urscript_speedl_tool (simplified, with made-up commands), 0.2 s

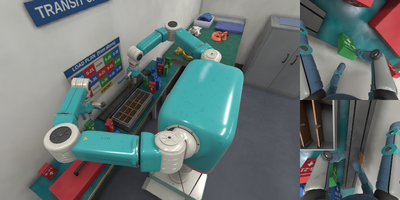R -129 628 772, -18 98 9, -37 -16 91, 22, tips 0 -18 123, 92 0 113, 0 17 123, -95 0 110. L -345 638 463, -14 97 -19, 80 0 -60, 33, tips 0 23 124, 96 0 108, 0 -23 123, -90 0 114. Base. Camera 744, -1 73 69, 100 2 0

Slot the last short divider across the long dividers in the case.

right: speedl(in_tool([-0.081, 0.255, 0.066, -0.33, 0.15, -1.79]), a=5)
right: rq_move(210)
right: set_thumb([0.000, 0.000, 0.000])
right: set_index([0.003, 0.000, -0.006])
right: set_middle([0.000, 0.000, 0.000])
right: set_ring([0.000, 0.000, 0.000])
left: speedl(in_tool([0.000, 0.000, 0.000, 0.00, 0.00, 0.00]), a=5)
left: rq_move(188)
left: set_thumb([0.000, 0.000, 0.000])
left: set_index([0.000, 0.000, 0.000])
left: set_middle([0.000, 0.000, 0.000])
left: set_ring([0.000, 0.000, 0.000])
set_base([0.000, 0.000, 0.00])
